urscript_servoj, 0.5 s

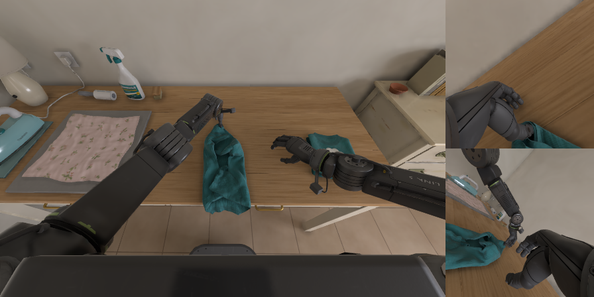R joints 49 84 -82 132 -14 -12 82, 429 -192 951, 39 33 -86, 66 56 51, 40, tips 13 13 105, 18 66 105, 4 66 106, -11 67 102, -24 68 92. L joints 65 -11 -49 16 28 -44 34, 703 7 827, -5 -13 -99, -100 -3 5, 39, tips 12 -14 104, 18 -65 106, 3 -66 106, -10 -66 102, -23 -67 92. Torso joints 744. Base. Head 0 54. Camera 127 -3 1404, 58 0 -81, 0 -100 0
servoj([0.8634, 1.4616, -1.4283, 2.3125, -0.2395, -0.2094, 1.4382]) # right
rq_move(129) # right
set_thumb([0.013, 0.013, 0.105]) # right
set_index([0.018, 0.066, 0.105]) # right
set_middle([0.004, 0.066, 0.106]) # right
set_ring([-0.011, 0.067, 0.102]) # right
set_little([-0.024, 0.068, 0.092]) # right
servoj([1.1296, -0.1865, -0.8507, 0.2760, 0.4913, -0.7619, 0.5888]) # left
rq_move(130) # left
set_thumb([0.012, -0.014, 0.104]) # left
set_index([0.018, -0.065, 0.106]) # left
set_middle([0.003, -0.066, 0.106]) # left
set_ring([-0.010, -0.066, 0.102]) # left
set_little([-0.023, -0.067, 0.092]) # left
set_torso([0.744])
set_base([0.000, 0.000, 0.0000])
set_head([-0.0015, 0.9495])

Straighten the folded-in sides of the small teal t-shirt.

servoj([1.1272, 1.3973, -1.6371, 2.2513, 0.1614, -0.2151, 1.0911]) # right
set_index([0.018, 0.065, 0.106]) # right
set_ring([-0.011, 0.066, 0.102]) # right
set_little([-0.023, 0.068, 0.092]) # right
servoj([1.1594, -0.0290, -1.0801, 0.5960, 0.6496, -0.9348, 0.7235]) # left
rq_move(129) # left
set_thumb([0.012, -0.013, 0.104]) # left
set_index([0.018, -0.066, 0.106]) # left
set_little([-0.023, -0.068, 0.091]) # left
set_base([0.000, 0.000, 0.0001])
